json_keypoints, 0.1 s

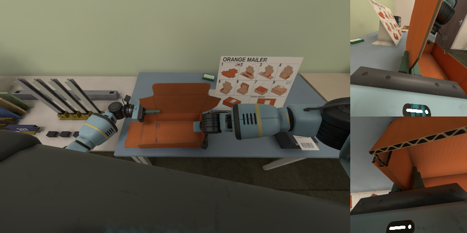R 496 -78 785, 41 0 -91, -17 98 -8, 21. L 514 164 866, 18 -98 0, -97 -18 -15, 3. Base. Head 10 55. Camera 166 13 1338, 57 10 -82, 18 -98 0
{"right": {"points": [446.6, -77.7, 894.0, 499.7, -97.8, 786.4, 492.7, -58.1, 783.1]}, "left": {"points": [491.9, 282.0, 865.6, 502.6, 162.0, 864.1, 524.6, 166.0, 867.5]}, "base": [0.0, 0.0, 0.000], "head": [0.180, 0.959]}

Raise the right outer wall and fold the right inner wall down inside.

{"right": {"points": [445.6, -69.5, 878.2, 500.8, -97.7, 773.4, 495.4, -57.9, 767.7]}, "left": {"points": [493.0, 280.8, 865.3, 503.6, 160.8, 864.8, 523.1, 164.2, 867.8]}, "base": [0.1, -0.1, 0.000]}
